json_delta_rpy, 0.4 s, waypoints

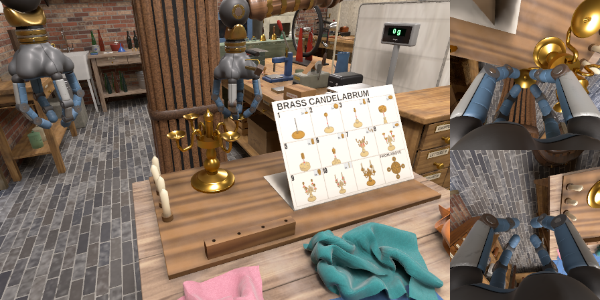R 487 -435 284, 0 0 -100, 81 58 0, 40, tips 0 -30 179, 30 0 179, 0 30 179, -30 0 179. L 474 52 224, 0 1 -100, 85 -52 0, 33, tips 0 26 177, 28 0 178, 0 -27 177, -28 2 177. Base. Camera 1278 -249 515, -86 27 -44, 32 95 -4

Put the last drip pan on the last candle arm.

{"right": {"position": {"x": 0.5, "y": 0.3, "z": 0.3}, "index": {"index_x": -0.1, "index_y": 0.1, "index_z": 0.0}, "middle": {"middle_x": 0.1, "middle_y": 0.7, "middle_z": -0.9}, "ring": {"ring_x": 0.1, "ring_y": 0.0, "ring_z": 0.0}}, "left": {"position": {"x": -0.1, "y": 0.1, "z": 0.2}, "rotation": {"roll": -0.3, "pitch": 0.1, "yaw": 0.7}, "grip": 0.31, "thumb": {"thumb_x": 0.0, "thumb_y": 14.7, "thumb_z": 2.0}, "index": {"index_x": 13.6, "index_y": 0.1, "index_z": 1.1}, "middle": {"middle_x": 0.1, "middle_y": -15.1, "middle_z": 1.3}, "ring": {"ring_x": -13.0, "ring_y": -2.1, "ring_z": 1.5}}}
